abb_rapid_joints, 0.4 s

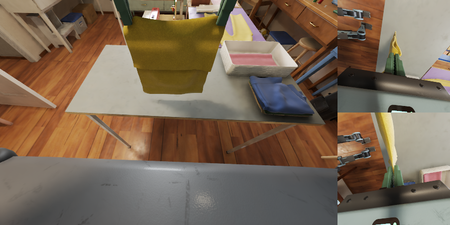R joints 149 24 -88 79 -64 103 -31, 527 -110 316, 0 8 -100, 100 1 0, 5. L joints 148 26 -87 81 115 -102 -29, 526 112 314, 1 -10 -100, 100 2 1, 3. Torso joints 344. Base. Camera 201 1 428, 51 2 -86, 4 -100 0
T_ROB_R: MoveAbsJ [149.2,24.1,-88.5,79.2,-64.3,102.8,-30.9], vmax, fine, tool0;
T_ROB_R: g_MoveTo 4.9;
T_ROB_L: MoveAbsJ [148.2,25.6,-87.2,80.8,114.9,-102.3,-29.1], vmax, fine, tool0;
T_ROB_L: g_MoveTo 2.9;
Set_torso [343.9];
Set_base [0.0,0.0,0.0];

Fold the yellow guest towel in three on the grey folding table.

T_ROB_R: MoveAbsJ [149.1,23.8,-88.5,78.9,-64.3,102.8,-31.0], vmax, fine, tool0;
T_ROB_R: g_MoveTo 6.2;
T_ROB_L: MoveAbsJ [148.1,25.7,-87.2,80.7,114.8,-102.3,-29.3], vmax, fine, tool0;
T_ROB_L: g_MoveTo 0.0;
Set_base [-53.5,-51.0,0.1];
